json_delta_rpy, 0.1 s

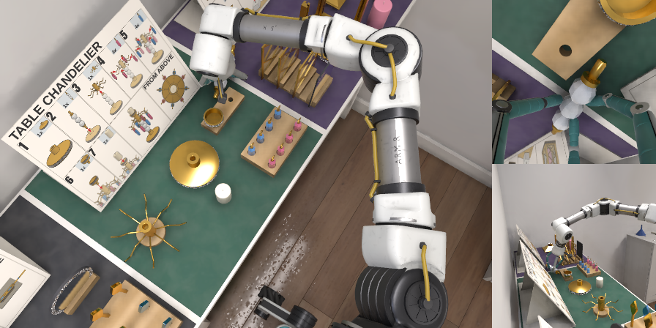R 629 -558 23, 21 -38 -90, 97 23 12, 35, tips 0 -26 200, 20 13 200, -19 11 200. Base. Camera 227 -51 1078, 19 -28 -94, -84 -54 -1

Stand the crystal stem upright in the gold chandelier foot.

{"arm": {"grip": 0.17, "index": {"index_x": -2.4, "index_y": -1.6, "index_z": -0.8}, "middle": {"middle_x": -2.8, "middle_y": 1.5, "middle_z": -0.9}}}
